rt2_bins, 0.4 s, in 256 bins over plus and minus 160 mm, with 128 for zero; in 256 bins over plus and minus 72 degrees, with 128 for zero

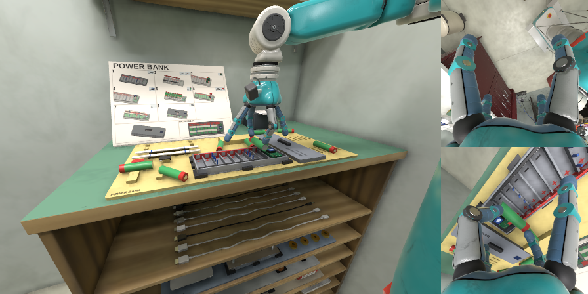R 362 -377 65, 1 -1 -100, 92 -40 1, 50, tips 0 -31 122, 82 0 119, 0 32 122, -80 0 120. L 386 290 431, 0 0 -100, 0 -100 0, 126, tips 0 73 123, 73 0 123, 0 -73 123, -73 0 123. Base. Head -41 21. Camera 147 -62 174, 70 -62 -35, -66 -75 0

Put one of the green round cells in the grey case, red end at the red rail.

0 121 128 127 128 128 128 183 128 128 128 128 128 128 128 128 128 129 128 129 128 128 128 128 128 128 0 128 128 128 128 128 128 128 128 128 128 128 128 128 128 128 128 128
